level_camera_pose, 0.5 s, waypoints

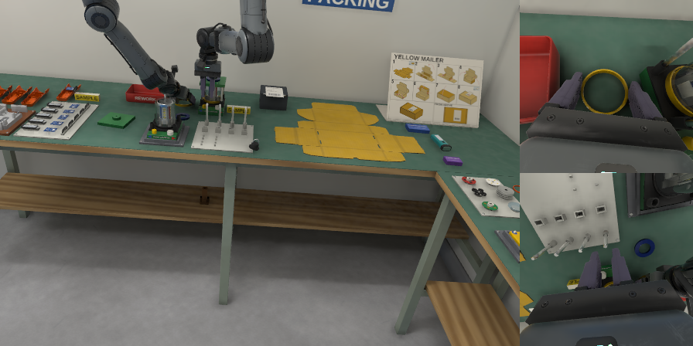R -151 568 1512, 0 100 0, -100 0 -1, 22. L -274 681 1719, 21 61 77, 97 0 -26, 79. Base. Camera 1501, 4 51 86, 100 -9 0
R462642628500600500400500499022 L432670680521561577597500474079 B500500500

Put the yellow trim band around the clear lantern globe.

L430649649547574548570501429073
